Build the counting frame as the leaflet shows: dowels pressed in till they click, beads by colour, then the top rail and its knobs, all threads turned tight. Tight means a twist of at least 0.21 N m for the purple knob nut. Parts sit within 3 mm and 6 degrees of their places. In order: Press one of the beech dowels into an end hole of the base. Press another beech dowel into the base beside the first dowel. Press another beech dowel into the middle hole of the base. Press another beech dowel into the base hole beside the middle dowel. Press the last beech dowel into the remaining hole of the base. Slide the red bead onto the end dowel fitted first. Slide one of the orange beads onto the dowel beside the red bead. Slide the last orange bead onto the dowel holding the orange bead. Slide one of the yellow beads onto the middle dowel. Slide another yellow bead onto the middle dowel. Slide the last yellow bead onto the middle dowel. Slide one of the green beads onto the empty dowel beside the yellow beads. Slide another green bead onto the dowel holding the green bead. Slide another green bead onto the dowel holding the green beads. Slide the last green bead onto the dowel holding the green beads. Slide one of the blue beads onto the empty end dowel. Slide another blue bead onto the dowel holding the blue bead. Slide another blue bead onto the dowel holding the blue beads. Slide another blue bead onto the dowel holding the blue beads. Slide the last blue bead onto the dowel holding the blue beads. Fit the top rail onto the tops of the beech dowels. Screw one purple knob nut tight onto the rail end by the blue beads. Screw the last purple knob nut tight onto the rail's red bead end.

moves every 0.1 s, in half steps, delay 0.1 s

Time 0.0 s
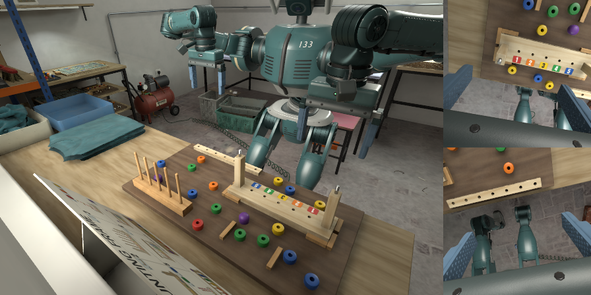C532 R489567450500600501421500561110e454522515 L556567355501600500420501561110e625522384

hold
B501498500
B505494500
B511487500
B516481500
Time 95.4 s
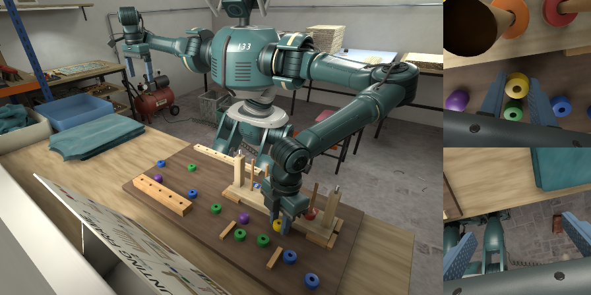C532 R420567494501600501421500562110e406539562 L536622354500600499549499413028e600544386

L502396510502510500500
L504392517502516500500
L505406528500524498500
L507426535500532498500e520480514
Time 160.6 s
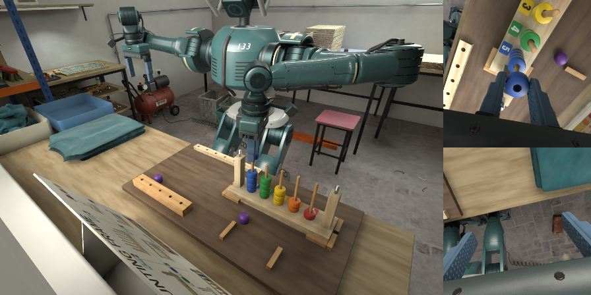C532 R420567494501600501421500562110e406539562 L522595387501600500462500408029e597534386

L500538500
L502546500
L502546500500500502510
L500528500
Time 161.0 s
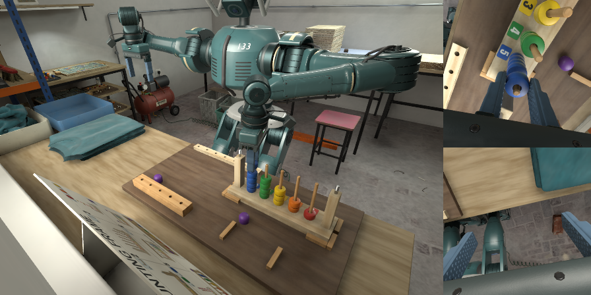C532 R420567494501600501421500562110e406539562 L522605387500600500462500408029e596538385

hold
L500500500
hold
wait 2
L498480500500500500505
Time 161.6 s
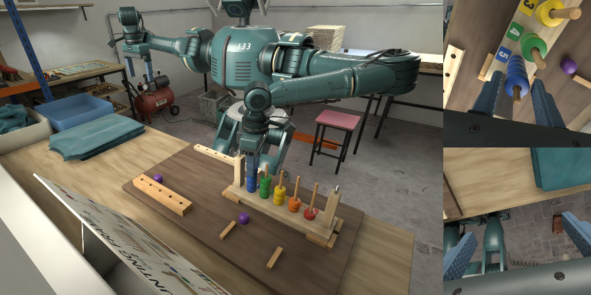C532 R420567494501600501421500562110e406539562 L522606387500600500462500408039e596539385

L499458504
L495436514500502500500
L490426527500506498500e490468501
L481438548500508498500e476464496
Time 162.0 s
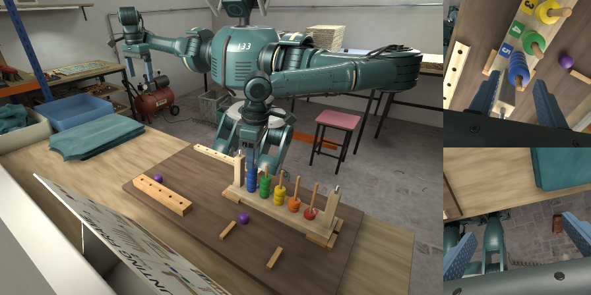C532 R420567494501600501421500562110e406539562 L521596389500600500461500408044e596534386

L474464567500510500500e465468492
L468498585500514500500
L463526596500516500500
L460548601500516500500
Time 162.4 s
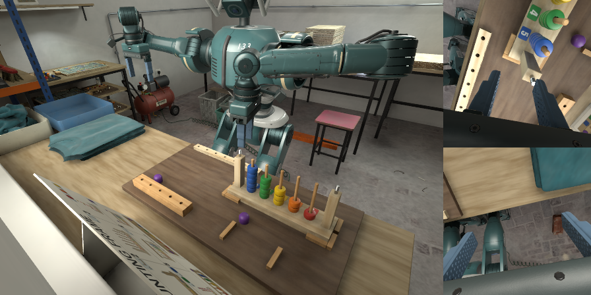C532 R420567494501600501421500562110e406539562 L516590401500600499454499411044e589530384

L460560601500514500500
L463570596502514501500e385510488
L465578589502514501500
L470584576502512501500
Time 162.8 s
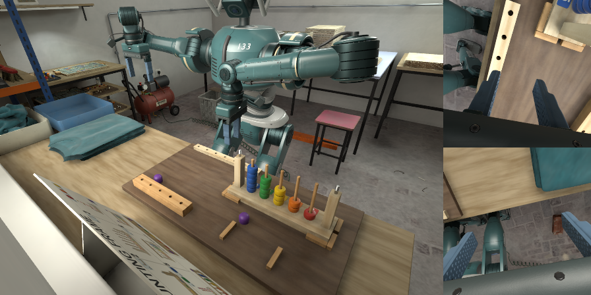C532 R420567494500600501421500562110e406539562 L508602423500600499445499417044e567530380

L476586560500508500500
L484572535500504500500
L492550517500502502500
L499526504
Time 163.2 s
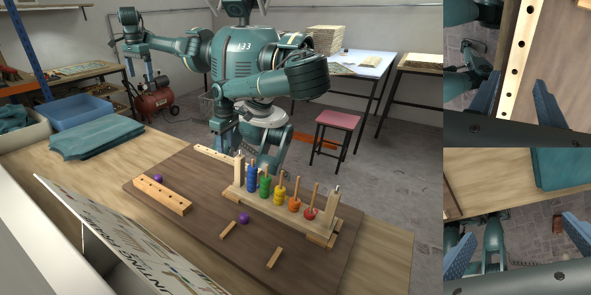C532 R420567494501600501421500562110e406539562 L502620436501600499439500421044e546541381

hold
hold
hold
L500514500
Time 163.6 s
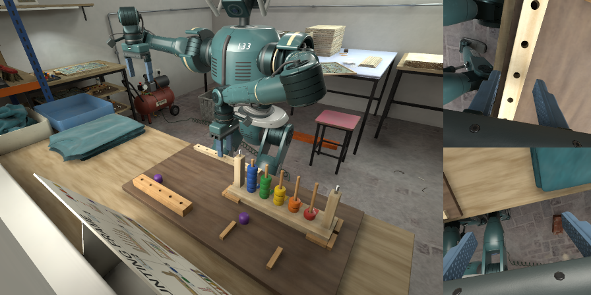C532 R420567494501600501421500562110e406539562 L502622436500600499439499421044e546542381

L500528500
L500532500
L500528500500500500489
L500520500
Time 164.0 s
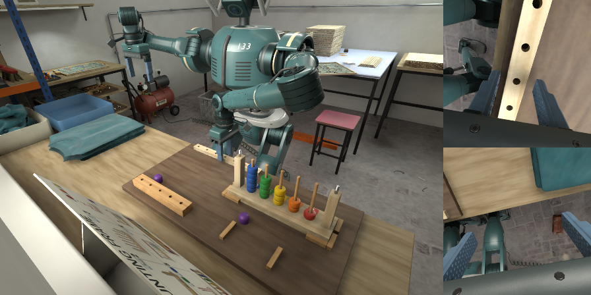C532 R420567494501600501421500562110e406539562 L502628436500600499439499421042e545546381

L500510500
hold
hold
L500500500500500500486
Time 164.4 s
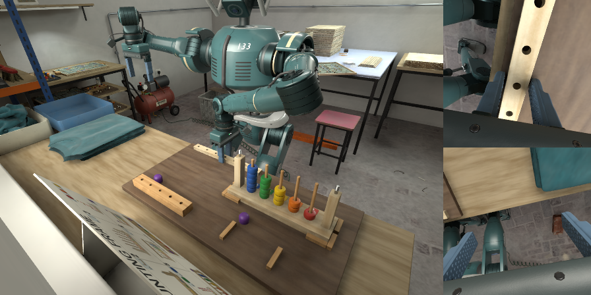C532 R420567494501600501421500562110e406539562 L502630436500600499439499421033e545547381

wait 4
L500500500500500500490
hold
hold
L501484498e504482499
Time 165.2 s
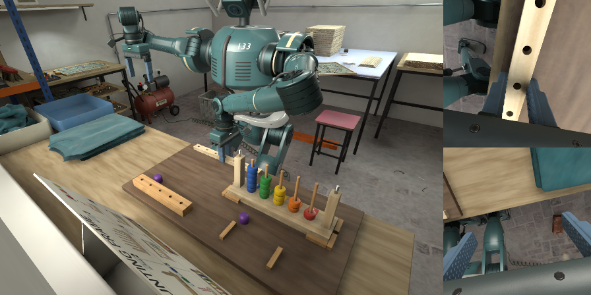C532 R420567494501600501421500562110e406539562 L502630436500600499439499421025e545547381

L504464493
L514446474
L529434451
L540430430
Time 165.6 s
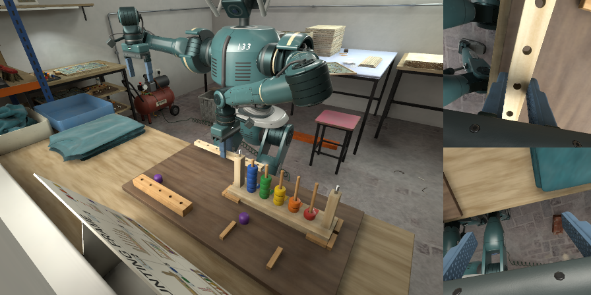C532 R420567494501600501421500562110e406539562 L506619430500600499439499421025e554539379

L548430420
L551434415
L552438412e626476524
L551440409500500498500
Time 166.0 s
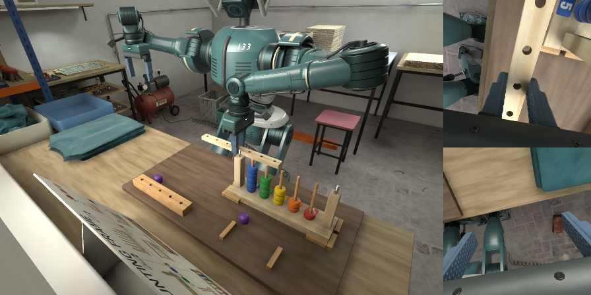C532 R420567494501600501421500562110e406539562 L515606415499600500439500421025e576533380

L553440408
L553442408
L553444406
L554448404
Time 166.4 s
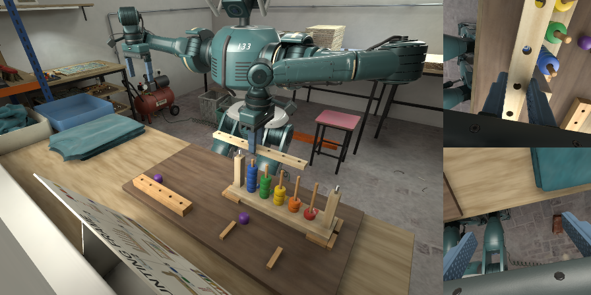C532 R420567494501600501421500562110e406539562 L526594396499600500439500421025e599533387

L554456406
L547476418
L539496432
L524514455
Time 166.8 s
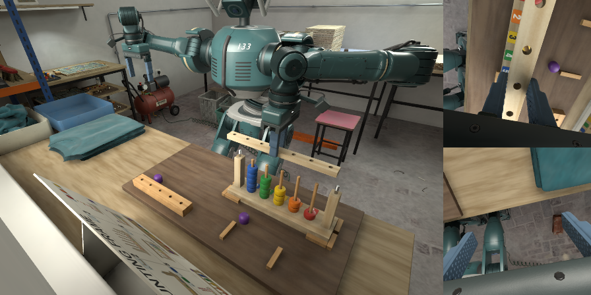C532 R420567494501600501421500562110e406539562 L538587377500600501439500421025e611538394

L513524476
L504520491
hold
hold
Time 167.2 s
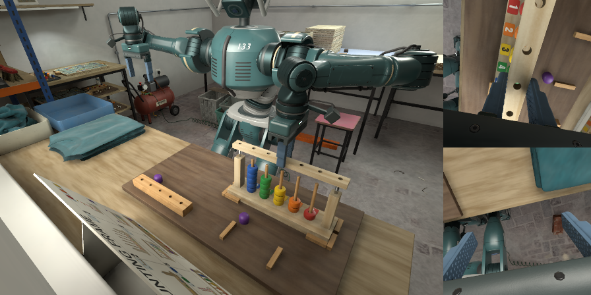C532 R420567494501600501421500562110e406539562 L540590374500600500439500421025e612539394

hold
L498502500
L499506502
hold
hold
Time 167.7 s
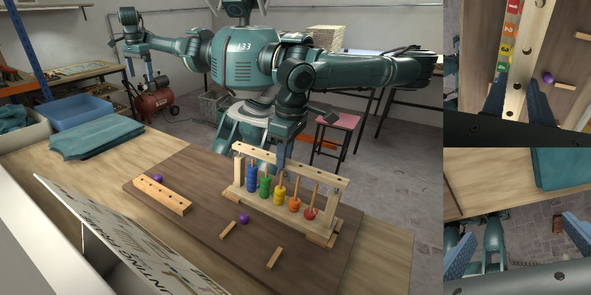C532 R420567494501600501421500562110e406539562 L539591374500600500439500421025e612539394

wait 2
L500502500
L500504500
L502508500
L502512501
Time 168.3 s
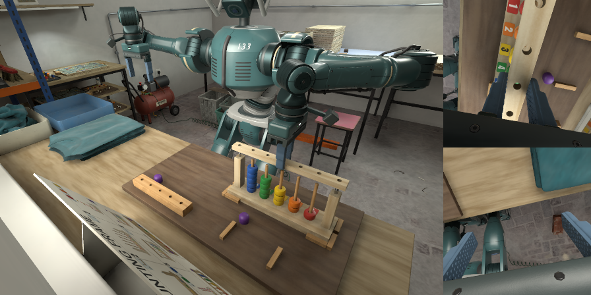C532 R420567494501600501421500562110e406539562 L539592374500600500439500421025e612539394

L500512502
L500512500
L500512498
L500512500
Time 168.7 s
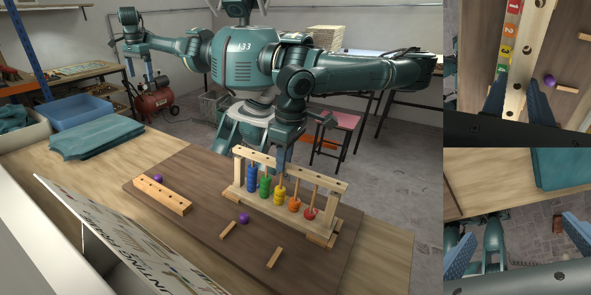C532 R420567494501600501421500562110e406539562 L540594374500600500439500421025e612540394

L500510500
L500510500
L500510500e496494499
L500512500
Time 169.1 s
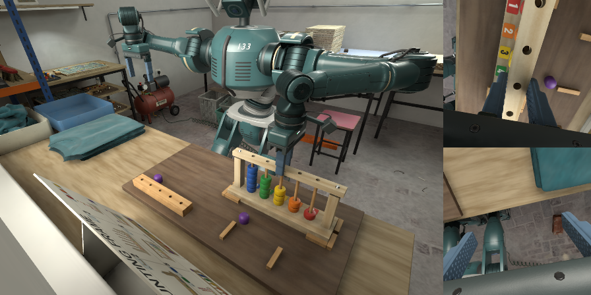C532 R420567494501600501421500562110e406539562 L540597374500600500439500421025e612540394

L500512500
L500512500
L500500500
hold
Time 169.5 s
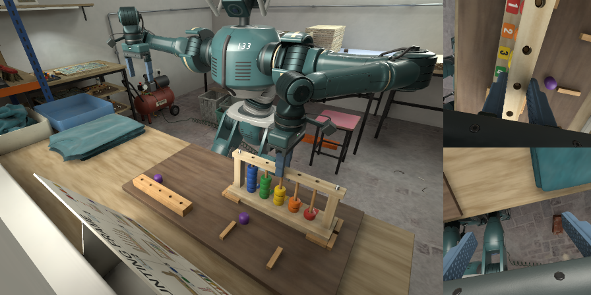C532 R420567494501600501421500562110e406539562 L540597374500600500439500421025e612540394

hold
hold
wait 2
L500500500500500500517
hold
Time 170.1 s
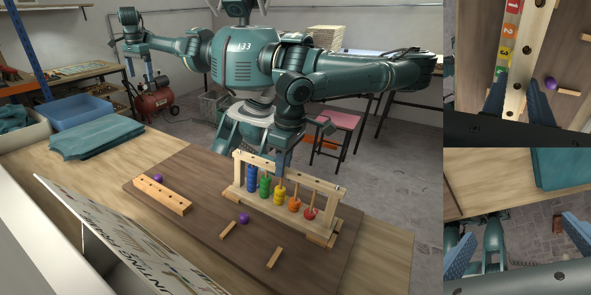C532 R420567494501600501421500562110e406539562 L540597374500600500439500421027e612540394

hold
hold
hold
hold
L498482499500498500500
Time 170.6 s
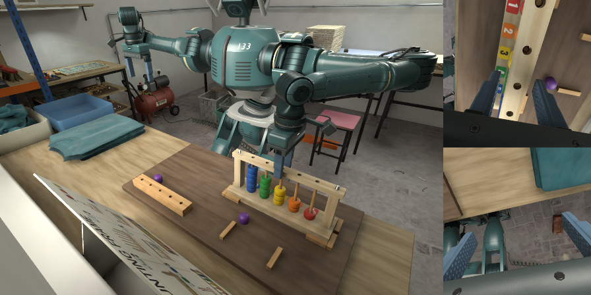C532 R420567494501600501421500562110e406539562 L540597374500600500439500421042e612540394

L493466496500492500500
L477464491500476500503
L463472485500460500500
L449490478500446500500
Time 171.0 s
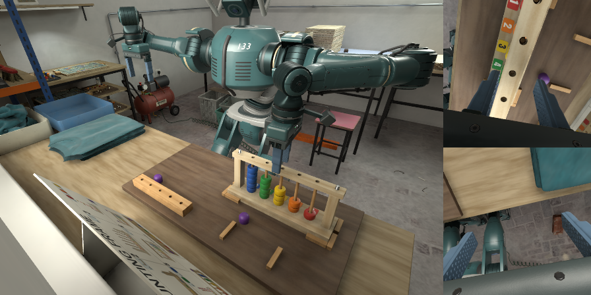C532 R420567494501600501421500562110e406539562 L535591372500600500453500412045e608537392

L442510474500438498500
L440528474500436500500e437480471
L442542474500438500500
L448562476500444500500
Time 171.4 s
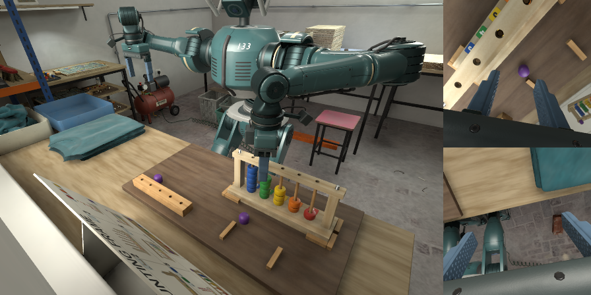C532 R420567494500600501421500562110e406539562 L523596366501600500497500400045e595533385

L456582480500452500500
L467596486499466502500
L479598491499478502500
L491582496500488500500
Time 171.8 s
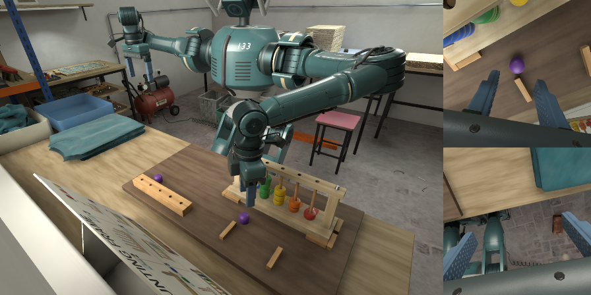C532 R420567494501600501421500562110e406539562 L516615363501600500524500403045e585538381

L496556499
L500528500
hold
hold
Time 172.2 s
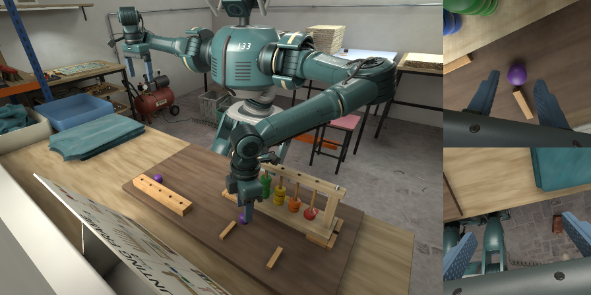C532 R420567494501600501421500562110e406539562 L515622363501600500526500403045e583541380

hold
L500514500498500500500
L500528500e491502498
L500534500
L498528499500500502490
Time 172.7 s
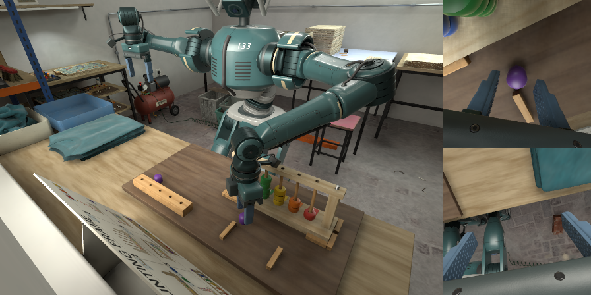C532 R420567494501600501421500562110e406539562 L515626363501600499525499403045e582542380

L500520500
L500510500
hold
hold
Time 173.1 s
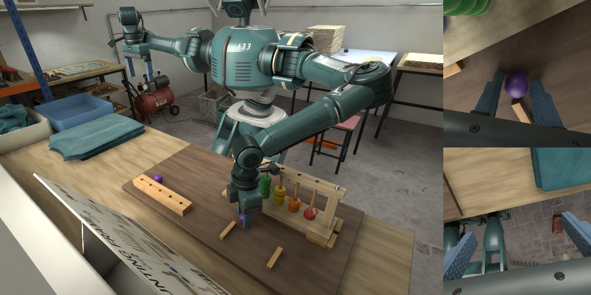C532 R420567494501600501421500562110e406539562 L515630363500600500525500403035e581543380

L500500500500500500488
hold
hold
hold
